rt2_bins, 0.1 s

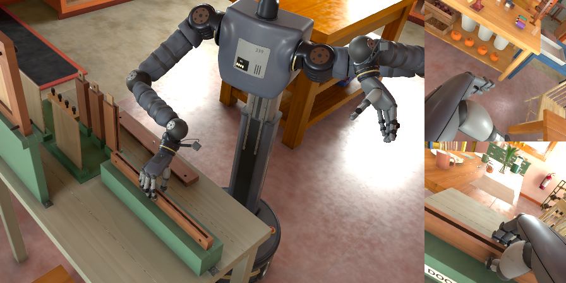R 594 -50 115, 26 21 -94, 96 -18 22, 20, tips 15 30 124, 22 65 125, 4 64 125, -12 63 122, -28 63 109. L 374 471 515, 84 5 -54, 25 -92 31, 96, tips 15 12 123, 21 -106 124, 4 -106 125, -13 -107 122, -28 -104 102. Base. Camera 1399 510 1194, -69 -33 -65, -51 86 10

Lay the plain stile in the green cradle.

0 128 128 127 128 128 128 242 128 128 128 128 128 128 128 128 128 128 128 128 128 128 128 128 128 128 128 128 128 0 128 128 128 128 128 128 128 128 128 128 128 128 128 128 128 128 128 128
